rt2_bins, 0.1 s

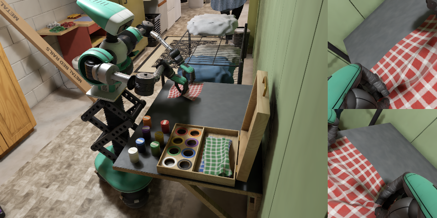R 422 104 48, 0 4 -100, 96 26 1, 0, tips 16 43 123, 21 57 125, 4 57 125, -12 53 122, -28 54 109. L 426 297 14, 2 -4 -100, -97 23 -3, 0, tips 16 -43 122, 21 -57 125, 4 -58 124, -13 -54 122, -28 -57 109. Base. Camera 776 -1253 837, -28 79 -55, 96 29 -8

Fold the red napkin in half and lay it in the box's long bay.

0 128 128 128 128 128 128 254 128 128 128 128 128 128 128 128 128 128 128 128 128 128 128 128 128 129 128 128 128 255 128 128 128 128 128 128 128 128 128 128 128 128 128 129 128 128 128 128
